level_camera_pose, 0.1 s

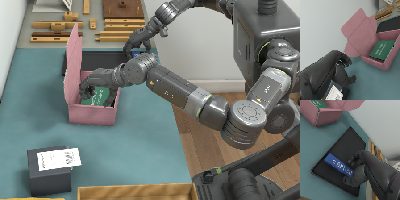R -2 903 1694, -1 99 13, -100 0 -8, 48, tips 15 15 124, 24 78 125, 6 78 125, -10 40 67, -21 39 59. L -113 769 1170, -23 96 14, 82 26 -51, 40, tips 15 -19 124, 21 -74 125, 4 -75 125, -13 -75 121, -27 -77 109. Base. Camera 1722, 3 55 84, 100 -5 0
R499726673499599513400500492048t500500500i500500500m500500500r500500500l500500500 L472692542477596514582526449040t500500500i500500500m500500500r500500500l500500500 B500500500

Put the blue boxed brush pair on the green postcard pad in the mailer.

R500730673499599513400500492048t500500501m500501500 Ll499500500
